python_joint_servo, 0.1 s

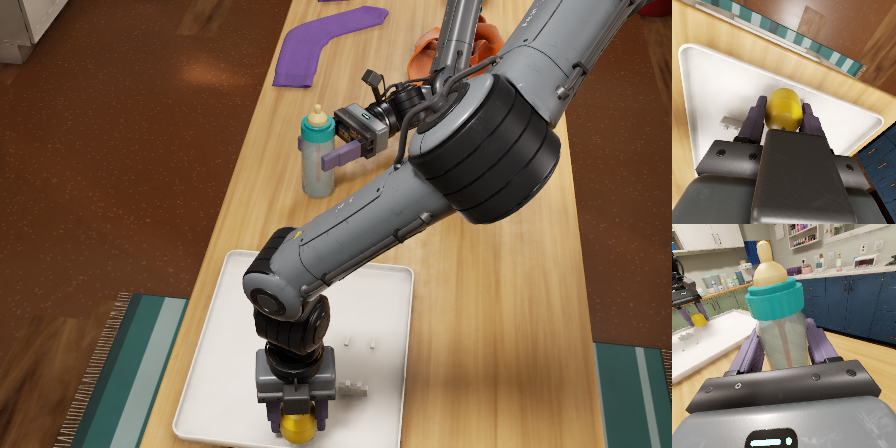R joints 23 25 -101 72 54 14 -133, 402 15 85, 70 71 0, 71 -70 0, 56. L joints 71 67 -123 86 -39 -4 -150, 354 499 35, 0 0 -100, 98 18 0, 48. Torso joints 688. Camera 235 1058 947, 9 -71 -70, -99 -13 0
right.servo_j([0.394, 0.434, -1.765, 1.265, 0.940, 0.243, -2.319])
right.gripper.move(0.056)
left.servo_j([1.237, 1.172, -2.143, 1.499, -0.684, -0.073, -2.623])
left.gripper.move(0.048)
torso.move(0.688)

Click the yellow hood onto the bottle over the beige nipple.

right.servo_j([0.394, 0.434, -1.765, 1.264, 0.941, 0.244, -2.319])
right.gripper.move(0.051)
left.servo_j([1.309, 1.236, -2.116, 1.606, -0.781, -0.111, -2.585])
left.gripper.move(0.043)
